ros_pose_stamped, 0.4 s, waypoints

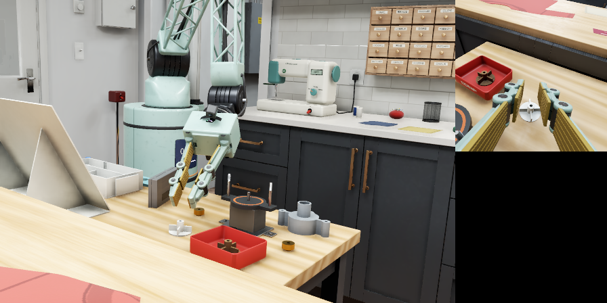R 656 -598 904, 29 -80 -53, -94 -34 0, 29. Camera 1314 -1351 1196, -58 79 -19, 80 60 4
pose: {position: {x: 0.6557, y: -0.5984, z: 0.9038}, orientation: {x: 0.715, y: -0.506, z: 0.396, w: 0.277}}
gripper: {position: 0.0289}

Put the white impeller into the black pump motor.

pose: {position: {x: 0.6494, y: -0.5999, z: 0.8621}, orientation: {x: 0.713, y: -0.508, z: 0.392, w: 0.282}}
